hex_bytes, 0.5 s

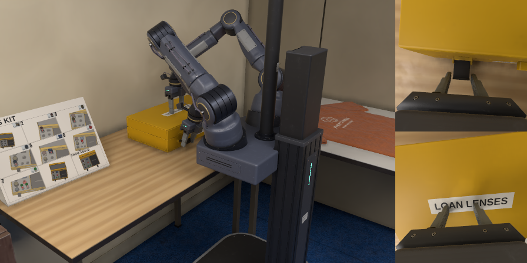R -98 654 1856, 0 100 0, 63 0 78, 58. L -40 738 1660, -24 95 19, 63 0 78, 47. Base. Camera 778, 0 38 92, 100 0 0

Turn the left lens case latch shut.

8008008008008008007808067FC80B8008008009A1800800800
